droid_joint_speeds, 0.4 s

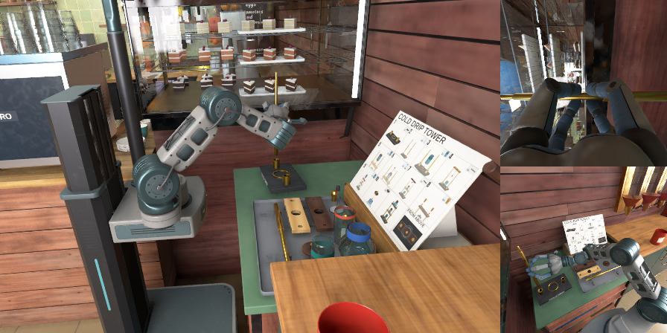R joints 85 -106 41 90 -68 -18 -172, 461 301 265, 13 99 -1, -71 9 -70, 18, tips 0 -18 156, 18 0 157, 0 19 157, -19 0 157. Torso joints 474. Camera 300 -1021 625, 3 91 -41, 100 -5 -4

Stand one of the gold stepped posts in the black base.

[0.21, -0.19, 0.18, -0.21, -0.03, 0.03, 0.01, 0.98, 0.000, 0.000, 0.000, 0.000, 0.000, 0.000, 0.000, 0.000, 0.000, 0.000, 0.000, 0.000, -0.004]
